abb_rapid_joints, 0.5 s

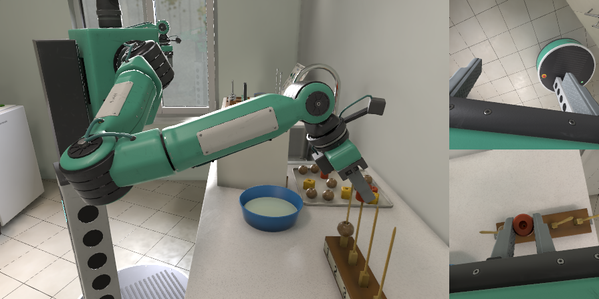R joints 119 131 -101 109 -113 72 13, 276 -788 1122, 47 -34 -82, -58 -81 0, 24. L joints 128 87 -113 111 98 -104 25, 442 514 1217, 0 0 -100, 0 -100 0, 110. Torso joints 757. Base. Camera -229 -1082 1409, 51 78 -36, 84 -55 -1
T_ROB_R: MoveAbsJ [119.2,131.0,-101.3,108.9,-112.8,72.3,13.5], vmax, fine, tool0;
T_ROB_R: g_MoveTo 24.1;
T_ROB_L: MoveAbsJ [128.4,86.7,-112.8,111.3,97.8,-103.6,25.1], vmax, fine, tool0;
T_ROB_L: g_MoveTo 110.0;
Set_torso [756.6];
Set_base [0.0,0.0,0.0];

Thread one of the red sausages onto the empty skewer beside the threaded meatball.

T_ROB_R: MoveAbsJ [121.5,133.7,-111.7,106.8,-117.1,63.9,12.9], vmax, fine, tool0;
T_ROB_R: g_MoveTo 21.1;
T_ROB_L: MoveAbsJ [128.4,86.6,-112.8,111.3,97.8,-103.6,25.2], vmax, fine, tool0;
